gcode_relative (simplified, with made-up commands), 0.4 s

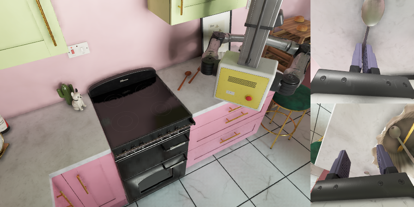R 364 18 185, -9 -1 -100, -18 98 0, 57. L 658 89 37, 0 0 -100, -66 75 0, 7. Base. Camera -1153 -58 1055, 62 38 -69, 48 -87 -5

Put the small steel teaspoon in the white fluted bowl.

T2 G91 G1 X-46.4 Y23.1 Z65.3 A0.2 B0.0 C3.1 S0.1
